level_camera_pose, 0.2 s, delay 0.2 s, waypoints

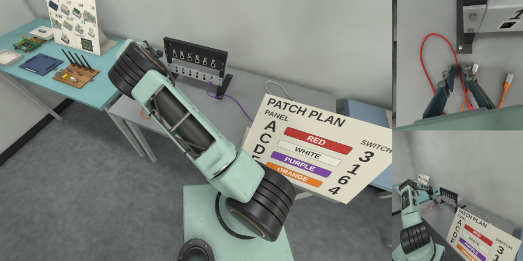R -194 618 691, 6 93 37, 99 0 -16, 18. Base. Camera 642, 0 85 53, 100 0 0
R451654423506593537599500484018 B500500500

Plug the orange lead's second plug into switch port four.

R451655423507592537599500483000
